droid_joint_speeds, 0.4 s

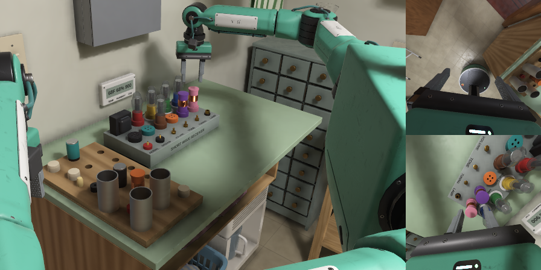R joints 102 84 -103 78 -88 88 -112, 496 -706 1081, 0 0 -100, 96 28 0, 46. L joints 92 31 -80 91 -88 101 -120, 622 135 1165, 0 0 -100, 0 -100 0, 110. Torso joints 731. Base. Camera 310 555 1572, 9 -87 -49, -99 -14 6

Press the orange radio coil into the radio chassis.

[-0.04, -0.03, 0.09, 0.45, -0.02, 0.03, 0.98, 0.58, 0.00, 0.00, 0.00, 0.00, 0.00, 0.00, 0.00, 0.00, 0.000, 0.000, 0.000, 0.000]
